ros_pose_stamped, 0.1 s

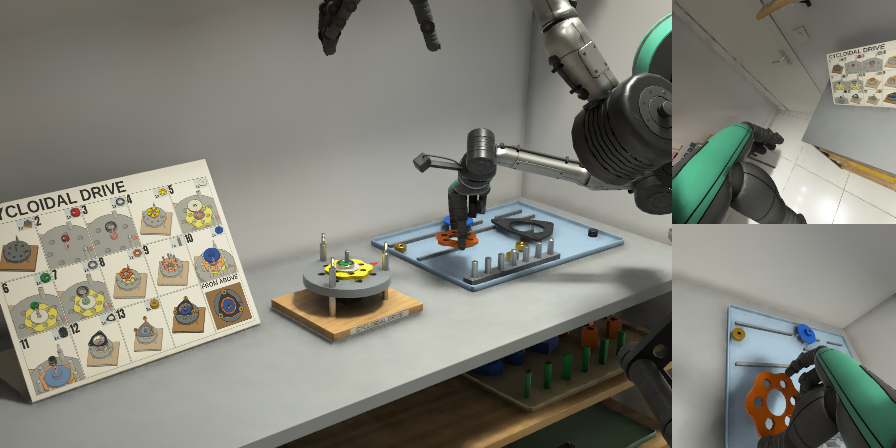R 340 -497 878, 1 -1 -100, 2 -100 1, 55, tips 15 -1 124, 15 94 125, 6 44 66, -10 41 60, -22 41 54. L 540 188 1366, 0 1 -100, -100 0 0, 96, tips 15 12 123, 21 -106 124, 4 -106 125, -13 -107 122, -28 -104 102. Base. Camera 624 1385 1572, -3 -94 -34, -100 3 0
right_pose: {position: {x: 0.3402, y: -0.4975, z: 0.8779}, orientation: {x: 1.000, y: 0.008, z: 0.004, w: 0.004}}
right_gripper: {position: 0.0546}
right_thumb: {thumb_x: 0.0150, thumb_y: -0.0009, thumb_z: 0.1242}
right_index: {index_x: 0.0148, index_y: 0.0940, index_z: 0.1250}
right_middle: {middle_x: 0.0064, middle_y: 0.0436, middle_z: 0.0662}
right_ring: {ring_x: -0.0097, ring_y: 0.0410, ring_z: 0.0595}
right_little: {little_x: -0.0216, little_y: 0.0407, little_z: 0.0539}
left_pose: {position: {x: 0.5401, y: 0.1879, z: 1.3656}, orientation: {x: -0.707, y: 0.707, z: 0.002, w: 0.002}}
left_gripper: {position: 0.0960}
left_thumb: {thumb_x: 0.0151, thumb_y: 0.0120, thumb_z: 0.1231}
left_index: {index_x: 0.0211, index_y: -0.1057, index_z: 0.1242}
left_middle: {middle_x: 0.0040, middle_y: -0.1062, middle_z: 0.1253}
left_ring: {ring_x: -0.0125, ring_y: -0.1069, ring_z: 0.1215}
left_little: {little_x: -0.0281, little_y: -0.1044, little_z: 0.1022}
base: {forward: 0.0000, left: 0.0000, turn_left: 0.000}

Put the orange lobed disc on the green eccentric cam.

right_pose: {position: {x: 0.3680, y: -0.4742, z: 0.9016}, orientation: {x: 0.996, y: 0.090, z: 0.005, w: 0.004}}
right_gripper: {position: 0.0400}
right_thumb: {thumb_x: 0.0152, thumb_y: 0.0078, thumb_z: 0.1249}
right_index: {index_x: 0.0151, index_y: 0.0861, index_z: 0.1258}
right_middle: {middle_x: 0.0064, middle_y: 0.0436, middle_z: 0.0661}
right_ring: {ring_x: -0.0098, ring_y: 0.0412, ring_z: 0.0594}
right_little: {little_x: -0.0213, little_y: 0.0406, little_z: 0.0538}
left_pose: {position: {x: 0.5402, y: 0.1878, z: 1.3656}, orientation: {x: -0.707, y: 0.707, z: 0.002, w: 0.002}}
base: {forward: 0.0000, left: -0.0001, turn_left: 0.000}
